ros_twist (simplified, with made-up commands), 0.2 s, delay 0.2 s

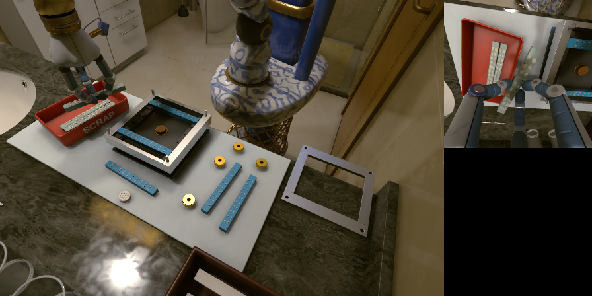R 552 -92 111, 1 3 -100, 19 98 3, 15, tips 0 -20 147, 13 9 145, -7 8 148. Camera 722 414 481, -51 -39 -77, -65 76 4

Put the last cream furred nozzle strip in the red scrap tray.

twist: {linear: {x: 0.014, y: -0.068, z: -0.059}, angular: {x: -0.05, y: -0.03, z: 0.69}}
gripper: {position: 0.000}
thumb: {thumb_x: 0.000, thumb_y: 0.000, thumb_z: 0.000}
index: {index_x: 0.000, index_y: 0.000, index_z: 0.000}
middle: {middle_x: 0.000, middle_y: 0.000, middle_z: 0.000}
